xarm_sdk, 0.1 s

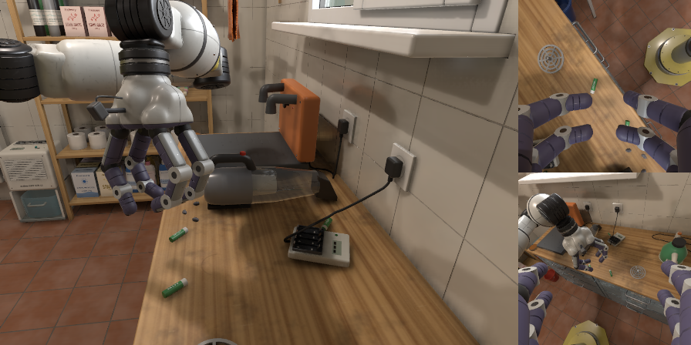R 530 65 470, 16 76 -63, 92 -35 -18, 202, tips 29 -117 235, 29 116 235, -29 116 235, -29 -116 235. L 520 361 151, 18 -18 -97, -98 -11 -16, 51, tips 29 45 227, 29 -32 211, -29 -32 211, -29 33 211. Camera 977 36 476, -51 74 -43, 82 58 1
right.set_servo_cartesian([529.9, 65.5, 470.1, -164.3, -48.9, 57.4])
right.set_gripper_position(850)
right.move_thumb(29.5, -116.6, 234.6)
right.move_index(29.5, 116.4, 234.7)
right.move_middle(-29.5, 116.4, 234.7)
right.move_ring(-29.5, -116.4, 234.7)
left.set_servo_cartesian([520.3, 361.3, 150.8, -170.5, -11.1, -85.6])
left.set_gripper_position(216)
left.move_thumb(29.5, 44.6, 227.2)
left.move_index(29.5, -32.3, 211.0)
left.move_middle(-29.5, -32.3, 211.0)
left.move_ring(-29.5, 32.6, 211.0)

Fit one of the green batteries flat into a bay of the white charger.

right.set_servo_cartesian([529.5, 65.7, 470.0, -164.0, -49.1, 57.3])
right.move_ring(-29.5, -116.3, 234.7)
left.set_servo_cartesian([548.6, 330.1, 117.6, -170.9, -13.6, -92.9])
left.set_gripper_position(137)
left.move_thumb(29.5, 33.1, 210.6)
left.move_index(29.5, -24.9, 210.6)
left.move_middle(-29.5, -24.9, 210.6)
left.move_ring(-29.5, 24.6, 210.6)
